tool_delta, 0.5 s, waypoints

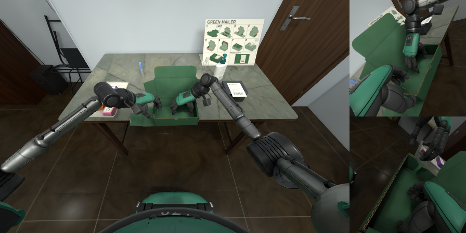R 42 505 414, 0 100 0, -100 0 2, 65, tips 15 11 124, 21 96 126, 5 86 124, -12 89 121, -27 92 108. L -99 424 342, 14 99 1, -59 9 -80, 48, tips 17 -28 124, 21 -91 125, 4 -91 125, -12 -91 122, -20 -41 99. Base. Head 0 45. Camera 1282, 0 79 61, 100 0 0

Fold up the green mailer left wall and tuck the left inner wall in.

R501497510500501500507t500495500i500500500m499503501r500500500l500500500 L488514504514490480499t500500500i500500500m500500500r500501500l505513486 B500500500
